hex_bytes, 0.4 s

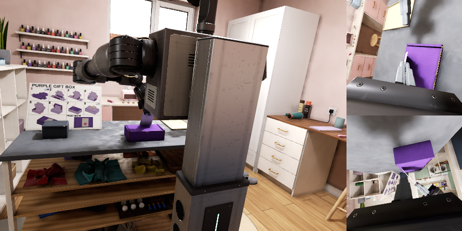R -7 305 1304, -81 50 -31, 38 4 -93, 0. L -121 282 1209, 12 71 69, 28 65 -71, 0. Base. Camera 1238, 2 23 97, 100 -9 0

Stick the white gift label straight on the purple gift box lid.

7B68018EC800800800FFF7C6A1A88C800800800FFB800800800
